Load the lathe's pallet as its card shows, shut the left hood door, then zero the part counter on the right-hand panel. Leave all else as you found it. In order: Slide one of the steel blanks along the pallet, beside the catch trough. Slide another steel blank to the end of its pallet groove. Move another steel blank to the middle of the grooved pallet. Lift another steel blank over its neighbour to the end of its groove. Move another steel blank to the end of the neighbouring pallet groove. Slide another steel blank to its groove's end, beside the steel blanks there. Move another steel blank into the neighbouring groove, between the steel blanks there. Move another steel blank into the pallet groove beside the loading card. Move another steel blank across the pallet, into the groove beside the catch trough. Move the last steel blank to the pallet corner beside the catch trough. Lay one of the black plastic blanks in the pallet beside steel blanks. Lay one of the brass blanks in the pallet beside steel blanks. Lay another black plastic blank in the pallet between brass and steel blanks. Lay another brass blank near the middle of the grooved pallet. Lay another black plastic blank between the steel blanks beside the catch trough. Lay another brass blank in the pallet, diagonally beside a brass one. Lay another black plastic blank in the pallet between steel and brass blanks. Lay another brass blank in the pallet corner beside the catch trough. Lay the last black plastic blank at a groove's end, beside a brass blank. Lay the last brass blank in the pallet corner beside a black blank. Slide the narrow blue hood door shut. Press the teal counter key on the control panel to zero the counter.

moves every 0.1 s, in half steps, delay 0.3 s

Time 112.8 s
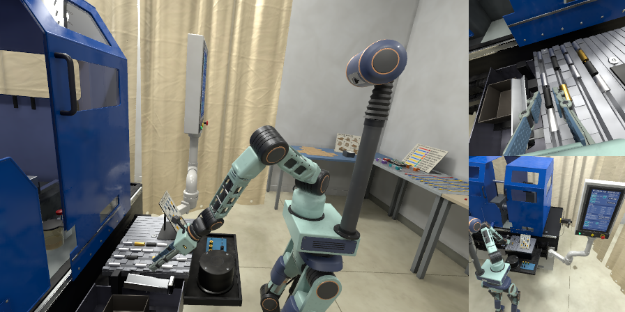C515 R439662435430571496495500600030e526536416

R516470509493506493500e511458524
R531470518487512487500e510444544
R544478526483518482500e504438563
R553486529481520479500
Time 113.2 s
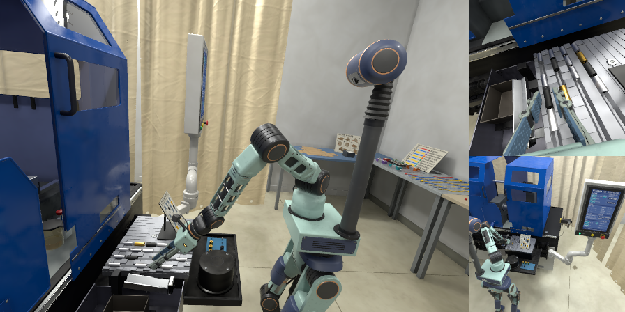C515 R440659436430572496496501600030e528531419

R556492530480522477500
R556494530480522477500
R556494530478522479500
R555494531477520477500
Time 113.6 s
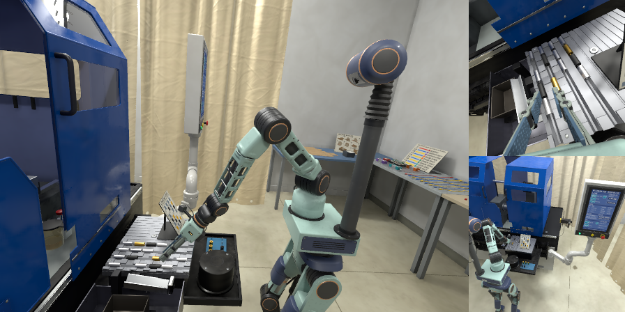C515 R448654441438579496508512599030e529521429

R554496533479520476500
R552498537480522477500
R547502538478522479500
R544504543478520479506
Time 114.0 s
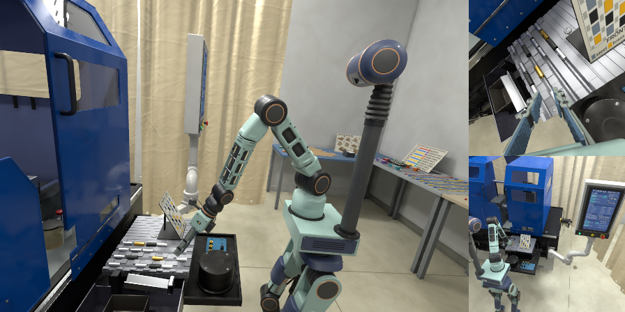C515 R461653447451587492528524593030e529511449

R536506546481518479500
R529510546482516481500
R523514552482516483500
R519516560482518483500
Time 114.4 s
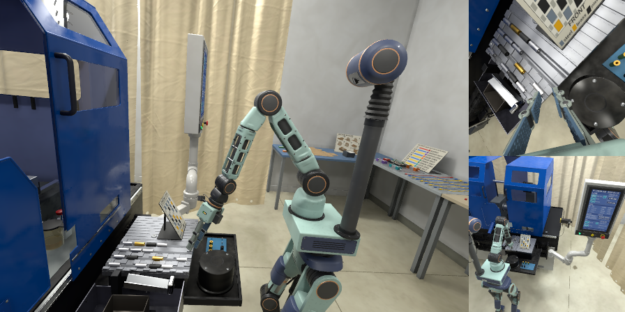C515 R472653458465592485549532581033e530508480

R517520568480518482500
R514524578479520480500
R512528589478522479500
R509532593478522479500e556590629
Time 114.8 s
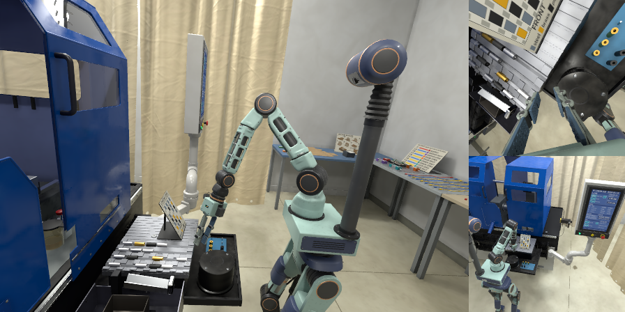C515 R478656470475594477564534569036e534516510

R511534594478522479500e554590608
R513532590478522479500
R513532590478522479500
R513534590479522480500
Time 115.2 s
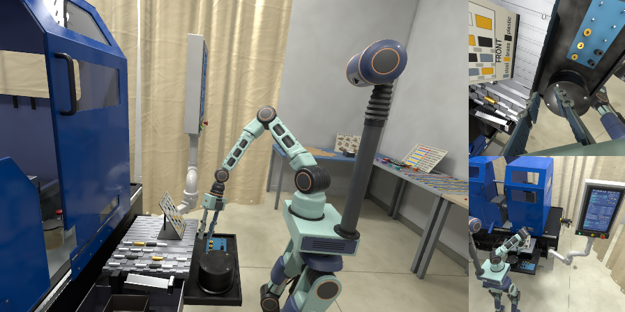C515 R480663489485593465579532552036e545534538

R512532589481522479500
R512534586481522479500e517574532
R511538577481522479500e511578527
R510546565481522479500
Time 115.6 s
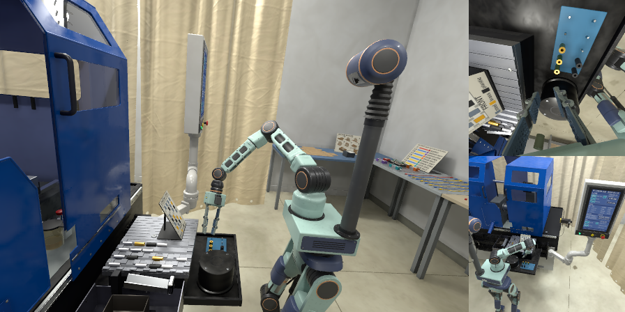C515 R484670509493587451591525532036e553551550

R508550550481522479500
R505556535481520479500
R502556525482520481500
R501546516487516485500
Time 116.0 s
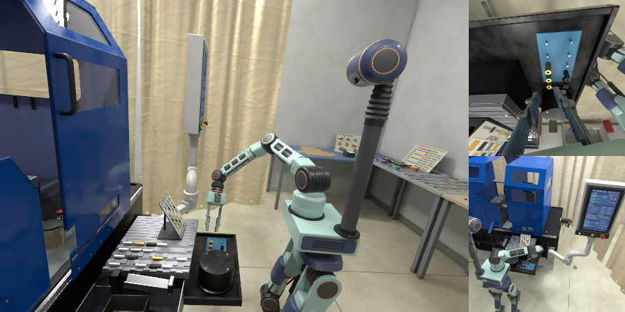C515 R486679525498579439598513513036e553569554

R500528510493510490500
R499514503
hold
hold
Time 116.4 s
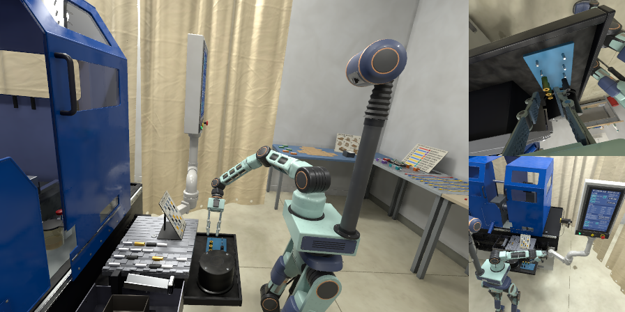C515 R487689530499571430600501500036e550582553

R500500500500500500500
R500500500
hold
R499502498
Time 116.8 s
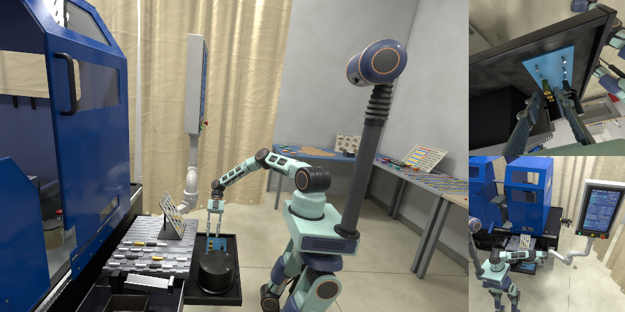C515 R487691530499571430600500498036e549584553

R499518491
R499536484501500502500
R499542484
R499538484500500500491
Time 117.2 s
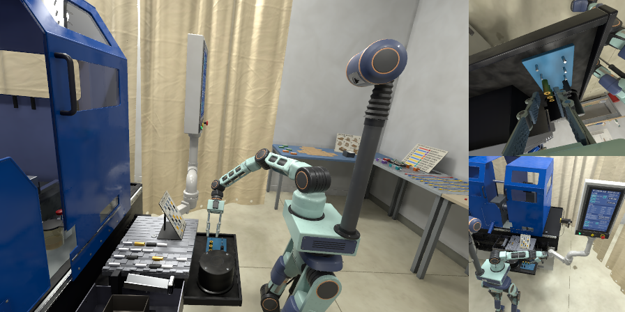C515 R487692529499571429600499498036e548585552

R499526488e498524497
R499512496
hold
hold
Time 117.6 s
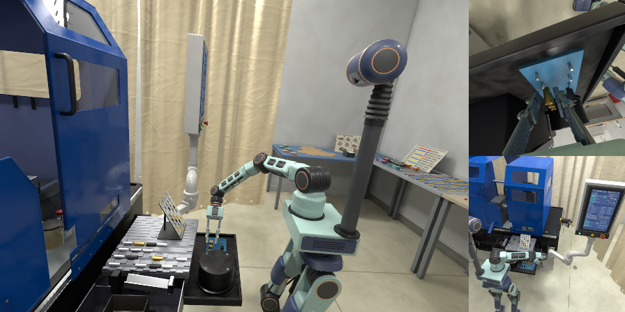C515 R487700526499571429600500499027e547591551

R500500500500500500473
hold
hold
hold
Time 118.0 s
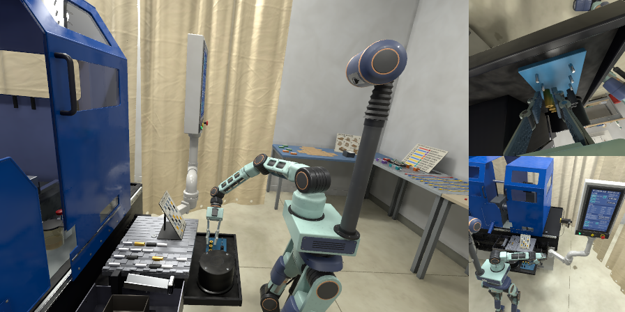C515 R487700526499571429600500498021e547591551

hold
hold
R500496500
R500486500
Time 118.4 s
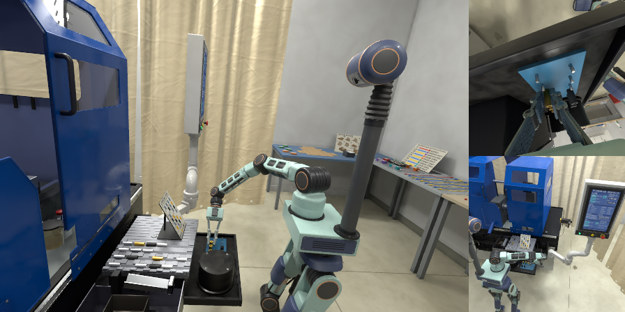C515 R487700526499571429600500498017e547591551

R500474500
R500464500
R500468500
R500484500
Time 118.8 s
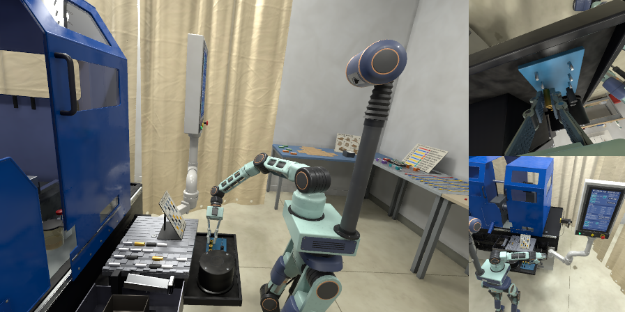C515 R487698526499571430600500498017e548588552

hold
hold
R499488498503496505500
R498472497507492507500
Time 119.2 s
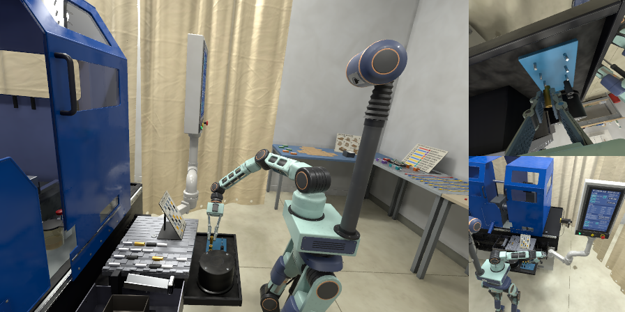C515 R487693526499571429600500498017e549585552

R498452494513486513500
R499440488517482518500e521420505
R498436479519480521500e523414502
R493438468519478521500e517414493
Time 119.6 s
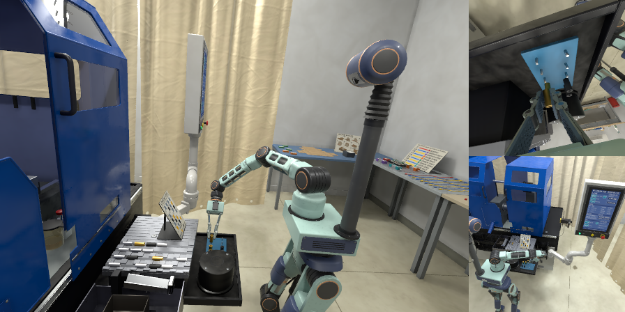C515 R486688525499575434600506505017e550576553

R491446458519478521500e508422487
R489454447519478521500e502426482
R487458439519478521500e496428476
R487460434519478521500e489430469
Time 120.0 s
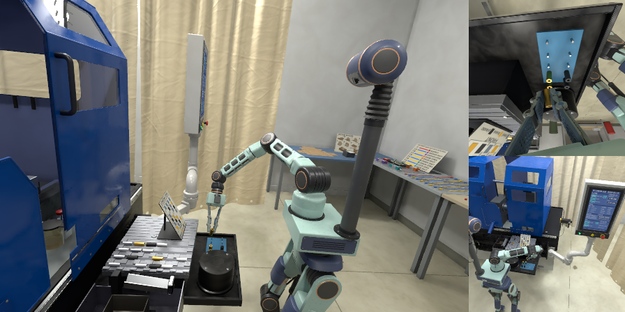C515 R485674519495584446595520523017e554557552

R487462431519478521500e484430462
R487464431519478521500e481430455
R487464431519478521500e477430448
R487464431521478520500e475428437
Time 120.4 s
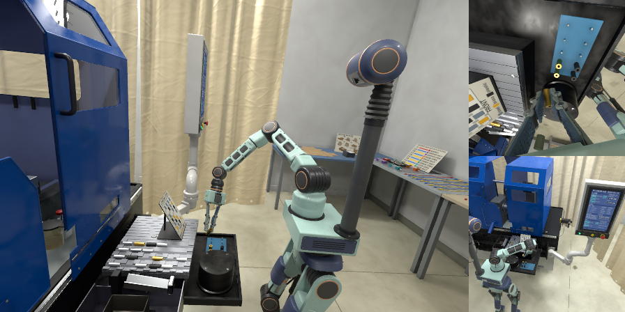C515 R482666504489590458586530542017e551541545

R488464433522478521500e472426427
R487466434520478523500
R485472438519478521500
R482478445521480520500
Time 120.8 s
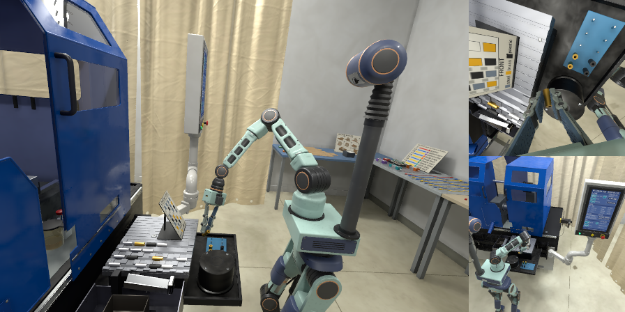C515 R479658489480593471571534561017e545525531

R479482451521480520500
R478486460520480518500
R476490465517482518500
R475492466518482519500
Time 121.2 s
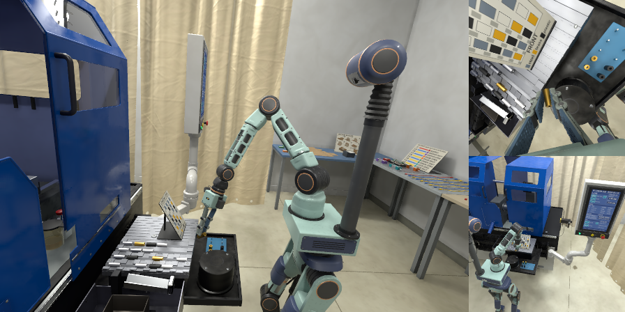C515 R475652477469593481555534577017e538511507

R472494469519482521500e479488376
R468496471522480521500e482500387
R466500475522480521500
R463502474522478521500
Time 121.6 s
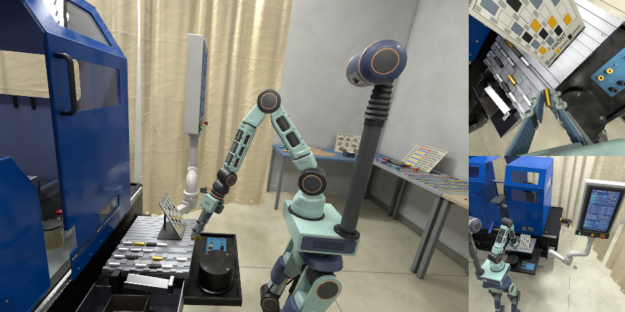C515 R469651469457590487537530588017e532506480

R462506475522478521500
R461508478523478523500
R462508480523480523500
R464510479522480521500
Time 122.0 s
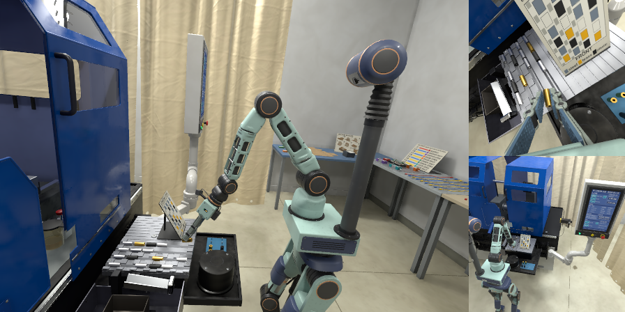C515 R461651463445583493518520596017e528510460

R465516480519480521500
R473526485516484516500
R483532490511490512500
R492530496
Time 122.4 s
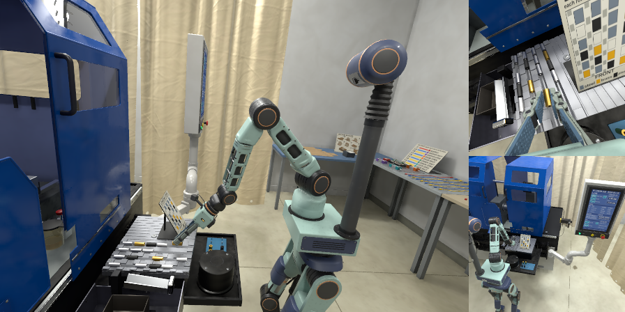C515 R452653459433574496500506600017e523518445

R499522498
R503512501
hold
hold
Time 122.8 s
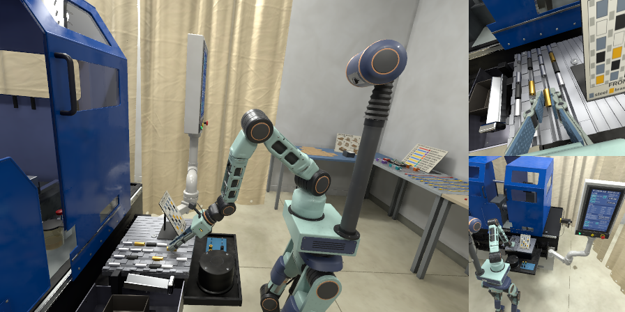C515 R450659457429570496495501600017e518526439

hold
R499506498502500499500
R499512498
R498510501502500499500
R498506501502500499513
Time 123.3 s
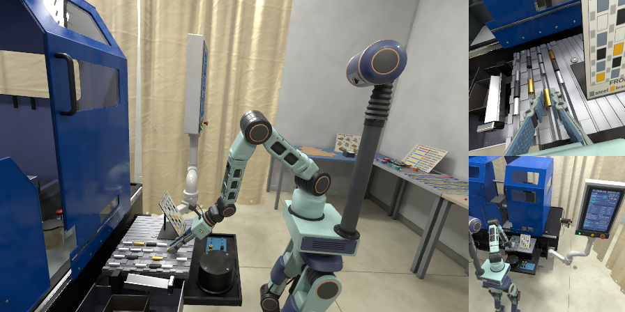C515 R450660457429571496495500600017e517527439

hold
hold
hold
hold
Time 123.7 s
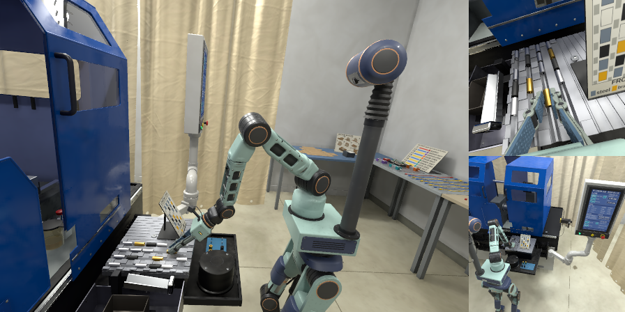C515 R450662457430571497495499600017e517528438

hold
hold
hold
R500498500
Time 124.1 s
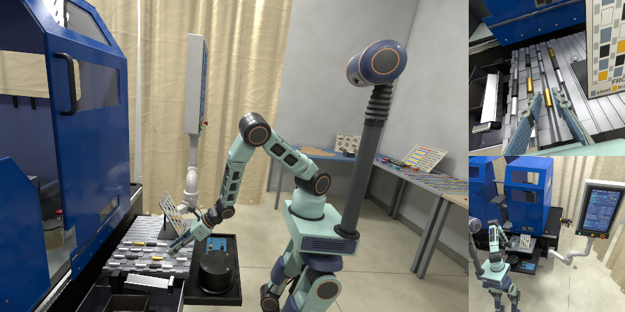C515 R450662457430571497495499600030e517528438

R500490500
R503478501499502498500
R513470505493506493500
R523468513487512487500
R530476519482518483500
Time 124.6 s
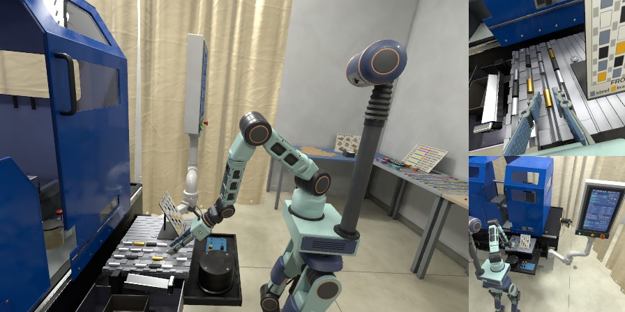C515 R450660457430571497496500600030e518526439

R535488520479522480500
R538492520480522477500
R538494520480520477500
R537496523478520479500
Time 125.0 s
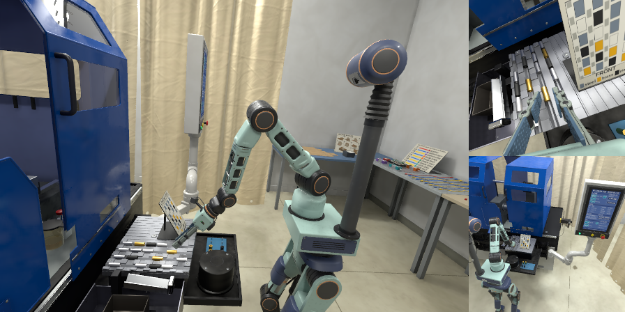C515 R456655461438579496510512599030e523516450

R536496524478522479500
R536496524478522479500
R537500526478520479506
R536504531478520479500
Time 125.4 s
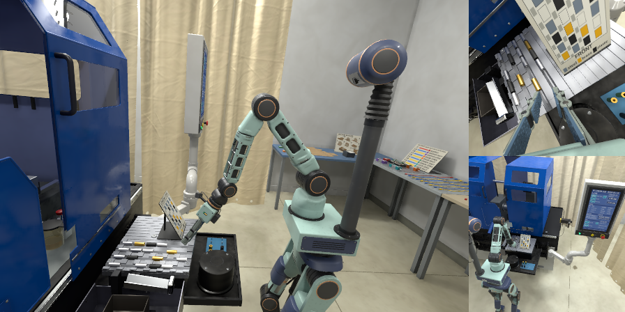C515 R465653466451587493529524593030e527509467

R534506535478520479500
R534508535478520479500
R533510538478520479500
R532512544478522479500
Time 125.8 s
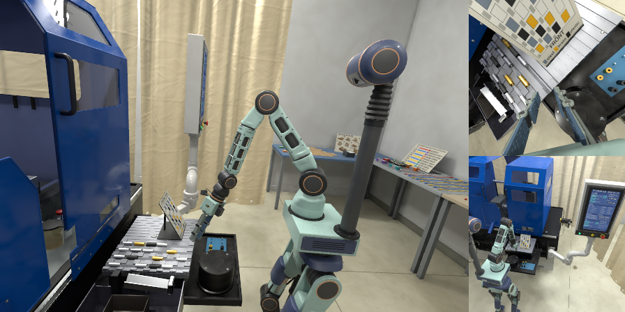C515 R473654473464592485548531582036e532509491

R532516548478522479500
R533522552478522479500
R533526555478522479500
R533528560477522480500
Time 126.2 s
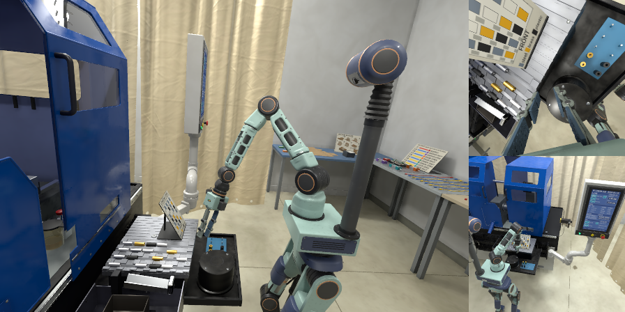C515 R480656481475594477564534569036e538514512

R533528560479522480500e552568583
R533528560479522480500e546564568
R532530558479520480500e539560554
R533530560480520477500e536560546
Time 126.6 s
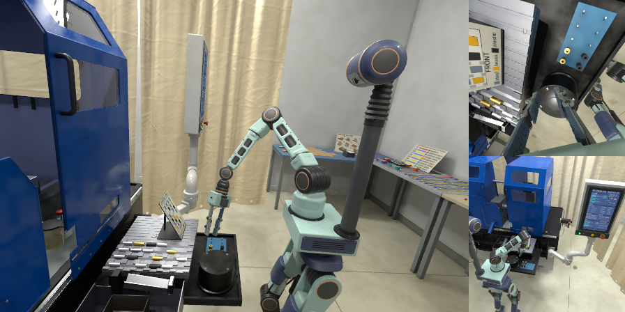C515 R488663495486592464581532549036e551531539

R533530560480522477500
R531532556479522480500
R528538551481522479500
R523546545480522477500
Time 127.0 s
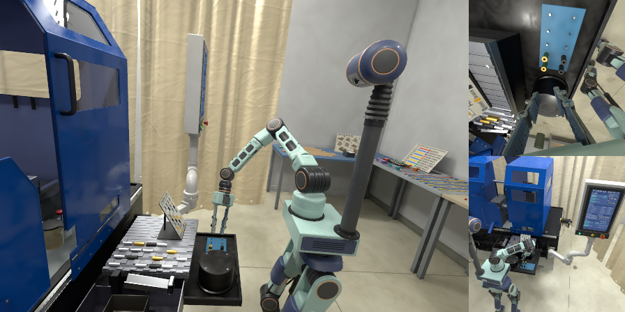C515 R496669508494587451592524530036e560544549

R516552538481522479500
R510558529481520479500
R507562522482520481500
R505552514487516485500e493570507
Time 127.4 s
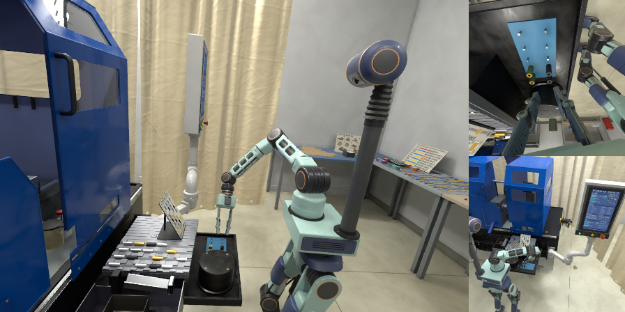C515 R501679518498579438599512511036e562559555

R503534508492510491500
R499516503497506495500
hold
hold
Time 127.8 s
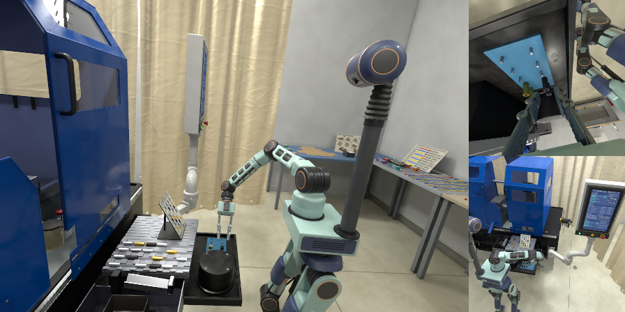C515 R502689521499571430600501499036e560574557

hold
R500520493501498502500
R500540486499498503500
R499546481
